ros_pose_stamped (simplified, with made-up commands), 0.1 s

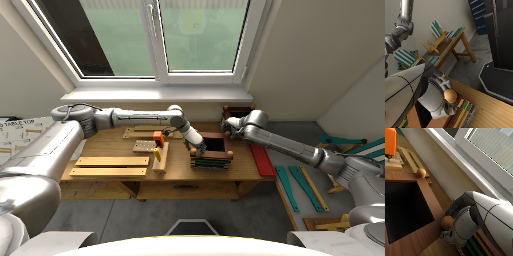R 611 -214 186, 0 0 -100, 88 48 0, 40, tips 14 23 134, 25 79 135, 6 79 136, -12 79 132. L 492 -7 187, 0 0 -100, 52 85 0, 40, tips 14 -23 134, 25 -79 135, 6 -79 135, -12 -79 131. Base. Head 0 49. Camera 135 -1 787, 66 0 -75, 0 -100 0
right_pose: {position: {x: 0.6110, y: -0.2143, z: 0.1864}, orientation: {x: 0.510, y: 0.860, z: 0.002, w: 0.001}}
right_gripper: {position: 0.0399}
right_thumb: {thumb_x: 0.0140, thumb_y: 0.0227, thumb_z: 0.1339}
right_index: {index_x: 0.0250, index_y: 0.0785, index_z: 0.1354}
right_middle: {middle_x: 0.0060, middle_y: 0.0791, middle_z: 0.1357}
right_ring: {ring_x: -0.0116, ring_y: 0.0793, ring_z: 0.1317}
left_pose: {position: {x: 0.4925, y: -0.0070, z: 0.1869}, orientation: {x: 0.270, y: 0.963, z: 0.002, w: 0.001}}
left_gripper: {position: 0.0398}
left_thumb: {thumb_x: 0.0140, thumb_y: -0.0226, thumb_z: 0.1341}
left_index: {index_x: 0.0250, index_y: -0.0788, index_z: 0.1354}
left_middle: {middle_x: 0.0063, middle_y: -0.0786, middle_z: 0.1351}
left_ring: {ring_x: -0.0118, ring_y: -0.0790, ring_z: 0.1314}
base: {forward: 0.0000, left: 0.0000, turn_left: 0.000}
head: {pan: -0.001, tilt: 0.848}

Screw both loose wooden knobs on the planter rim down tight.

right_pose: {position: {x: 0.6102, y: -0.2151, z: 0.1963}, orientation: {x: 0.509, y: 0.861, z: 0.001, w: 0.001}}
right_gripper: {position: 0.0435}
right_thumb: {thumb_x: 0.0140, thumb_y: 0.0197, thumb_z: 0.1339}
right_index: {index_x: 0.0249, index_y: 0.0815, index_z: 0.1354}
right_middle: {middle_x: 0.0060, middle_y: 0.0811, middle_z: 0.1357}
right_ring: {ring_x: -0.0116, ring_y: 0.0823, ring_z: 0.1317}
left_pose: {position: {x: 0.4917, y: -0.0068, z: 0.1970}, orientation: {x: 0.270, y: 0.963, z: 0.002, w: 0.001}}
left_gripper: {position: 0.0438}
left_thumb: {thumb_x: 0.0140, thumb_y: -0.0196, thumb_z: 0.1341}
left_index: {index_x: 0.0250, index_y: -0.0817, index_z: 0.1354}
left_middle: {middle_x: 0.0063, middle_y: -0.0816, middle_z: 0.1351}
left_ring: {ring_x: -0.0118, ring_y: -0.0820, ring_z: 0.1314}
head: {pan: -0.004, tilt: 0.848}
